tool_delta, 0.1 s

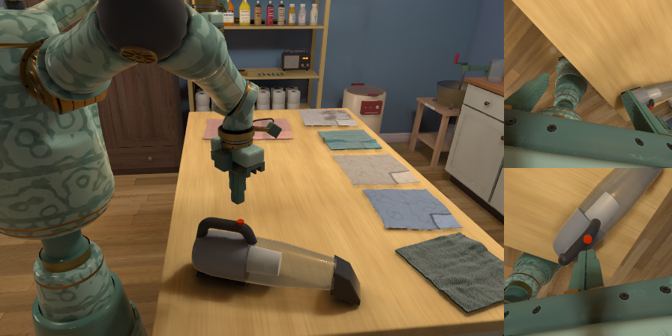R -27 392 649, 1 100 0, 67 -1 -74, 0. L -126 183 1038, 0 100 0, 67 0 -74, 110. Camera 609, 0 45 89, 100 -1 0

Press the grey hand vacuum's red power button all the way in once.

R500499451500500500540 L499499500500500500500
